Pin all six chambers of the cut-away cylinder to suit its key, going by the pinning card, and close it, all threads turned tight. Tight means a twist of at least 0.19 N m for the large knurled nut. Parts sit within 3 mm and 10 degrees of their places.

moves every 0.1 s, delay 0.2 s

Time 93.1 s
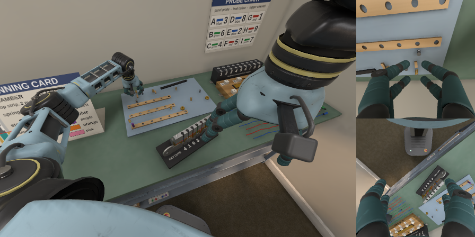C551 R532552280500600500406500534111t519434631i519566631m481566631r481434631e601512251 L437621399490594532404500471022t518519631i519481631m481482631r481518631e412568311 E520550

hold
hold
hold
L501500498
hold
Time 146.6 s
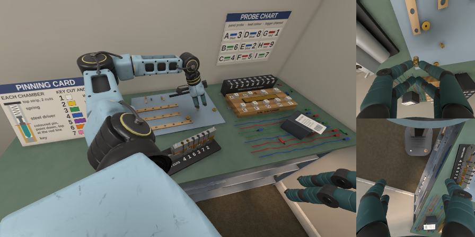C547 R555555248500600500449500586111t519434631i519566631m481566631r481434631e590516182 L529608369534594500504499600007t518512631i519489631m481493629r481507629e440550341 E559547

L515489431499524500500
L514496438499521499500
L512504448499519499500
L508511464499514499500
L504515479499509500500
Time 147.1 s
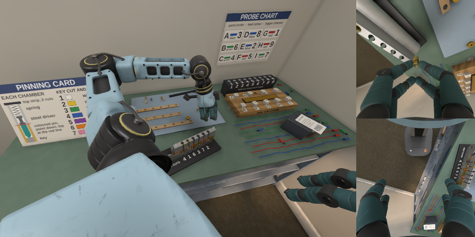C547 R555555248500600500449500586111t519434631i519566631m481566631r481434631e590516183 L535603345532594489532500595007t518512631i519489631m481493629r481507629e442552342 E559547

L501512490500505500500
L500507495
hold
hold
hold
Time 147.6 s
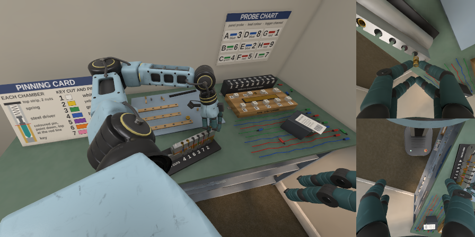C547 R555555249500600500449500586111t519434631i519566631m481566631r481434631e590516183 L537608333531594484547500588007t518512631i519489631m481493629r481507629e444555343 E559547

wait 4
L500500499
hold
hold
L499499499
L499499499
hold
hold
L497499499
L495499499
hold
